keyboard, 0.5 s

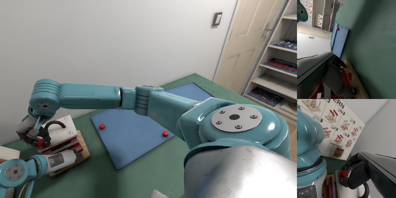R -369 415 303, 1 100 0, -99 1 12, 23, tips 14 28 124, 24 66 125, 6 65 125. L -312 535 298, -28 86 43, -82 2 -58, 45, tips 10 -6 124, 13 -88 125, 6 -43 73. Base. Head -59 37. Camera 559, 0 60 80, 100 0 0

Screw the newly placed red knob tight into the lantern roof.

R> a1 w1 q55 index 0 -1 0
